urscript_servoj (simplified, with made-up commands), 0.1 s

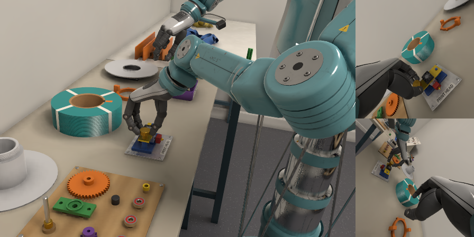R joints 19 70 -50 126 26 -30 20, 399 -239 162, 32 0 -95, 66 71 23, 23, tips 15 20 125, 16 73 126, 6 44 74. L joints 46 22 -80 95 16 -62 57, 438 17 66, 0 1 -100, -92 40 0, 17, tips 16 -31 124, 21 -63 125, 4 -64 126. Torso joints 417. Base. Camera 446 686 450, -10 -88 -46, -99 7 9
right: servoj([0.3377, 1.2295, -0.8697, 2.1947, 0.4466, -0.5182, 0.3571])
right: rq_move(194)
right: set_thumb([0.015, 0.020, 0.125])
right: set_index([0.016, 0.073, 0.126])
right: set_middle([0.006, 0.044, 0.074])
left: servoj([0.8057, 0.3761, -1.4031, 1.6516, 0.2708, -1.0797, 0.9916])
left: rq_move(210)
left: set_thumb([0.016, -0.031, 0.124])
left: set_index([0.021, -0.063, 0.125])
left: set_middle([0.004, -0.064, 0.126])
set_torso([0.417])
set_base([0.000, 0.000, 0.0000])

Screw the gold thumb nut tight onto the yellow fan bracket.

right: servoj([0.3360, 1.2299, -0.8700, 2.1924, 0.4455, -0.5151, 0.3572])
right: set_thumb([0.016, 0.020, 0.125])
right: set_index([0.015, 0.073, 0.126])
left: servoj([0.9598, 0.4474, -1.5410, 1.5885, 0.6467, -0.7513, 0.5214])
left: rq_move(248)
left: set_thumb([0.017, -0.050, 0.118])
left: set_index([0.021, -0.053, 0.121])
left: set_middle([0.005, -0.056, 0.123])
